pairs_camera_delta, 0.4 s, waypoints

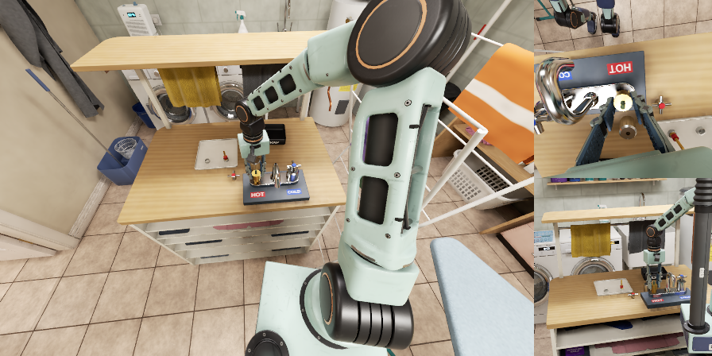R -44 -21 711, 0 60 80, -97 19 -14, 35. Camera 646, 0 -60 -80

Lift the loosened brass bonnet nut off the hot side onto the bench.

rotation rx=+0.0 ry=+1.3 rz=+1.8 grip=+12
